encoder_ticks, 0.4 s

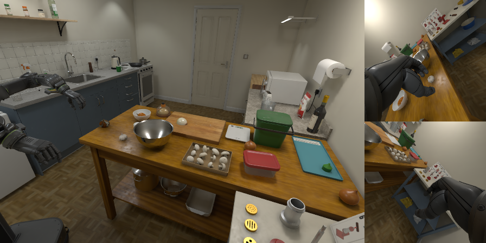R joints 120 65 -114 119 53 -66 73, 553 -280 263, 25 -5 -97, 95 -17 25, 26, tips 13 13 105, 12 65 105, 5 36 62, -9 34 55, -18 32 50. L joints 100 80 -90 127 77 -52 28, 484 250 252, 19 -9 -98, -89 41 -21, 36, tips 13 -15 105, 18 -63 105, 4 -63 105, -11 -64 102, -23 -66 92. Torso joints 791. Base. Camera 893 -857 693, 20 87 -46, 98 -20 3
3417,2791,746,3405,2655,1301,2882,26,13,13,105,12,65,105,5,36,62,-9,34,55,-18,32,50,3191,2960,1021,3489,2919,1458,2369,36,13,-15,105,18,-63,105,4,-63,105,-11,-64,102,-23,-66,92,791,0,0,2048

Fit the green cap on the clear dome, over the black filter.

3417,2791,746,3404,2655,1302,2882,25,13,12,104,12,65,105,6,36,63,-9,34,55,-18,33,50,3191,2959,1021,3488,2919,1458,2369,36,13,-14,105,18,-63,105,4,-63,105,-11,-64,102,-23,-66,92,791,74,-70,2112
